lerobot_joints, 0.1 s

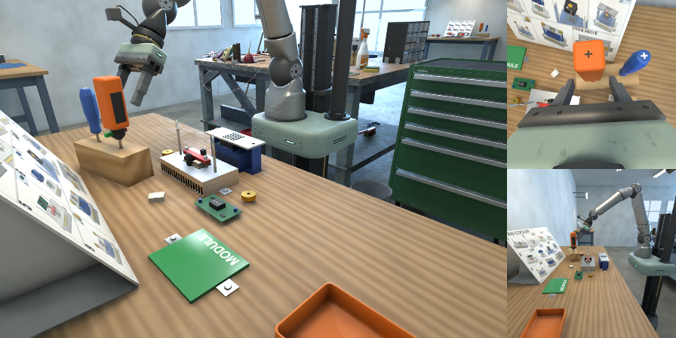R joints 8 14 11 111 13 20 -22, 612 44 176, 57 14 -81, 23 -97 -1, 66. Torso joints 502. Base. Camera 874 744 321, -61 -67 -42, -73 68 -2
{"j1.pos": 8.1, "j2.pos": 14.2, "j3.pos": 11.1, "j4.pos": 111.0, "j5.pos": 12.7, "j6.pos": 20.1, "j7.pos": -21.9, "grip.pos": 60, "t1.pos": 501.7, "forward.pos": 0.0, "left.pos": 0.0, "turn_left.pos": 0.0}

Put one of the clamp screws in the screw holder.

{"j1.pos": 11.4, "j2.pos": 11.3, "j3.pos": 14.1, "j4.pos": 113.8, "j5.pos": 15.7, "j6.pos": 22.8, "j7.pos": -27.7, "grip.pos": 60, "t1.pos": 501.6, "forward.pos": 0.0, "left.pos": 0.0, "turn_left.pos": 0.0}
